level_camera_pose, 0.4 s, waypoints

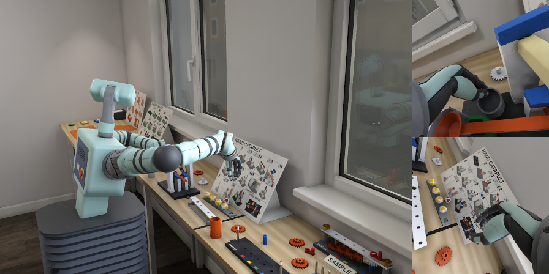R 94 598 1516, 1 100 0, 54 -1 84, 27, tips 13 20 105, 17 59 105, 4 59 105. L -130 760 1972, 27 94 -21, -66 2 -75, 0, tips 14 -34 105, 18 -44 106, 4 -44 105. Base. Camera 816, -1 27 96, 100 3 0
R524649629501600500554499584027t500500500i500500500m500500500 L467690743527594479434502425000t500500500i500500500m500500500 B500500500

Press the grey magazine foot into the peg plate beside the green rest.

R523650629501600500554499584027t500499500 L467691743527594479434502425000t503489496i499510496m500503499
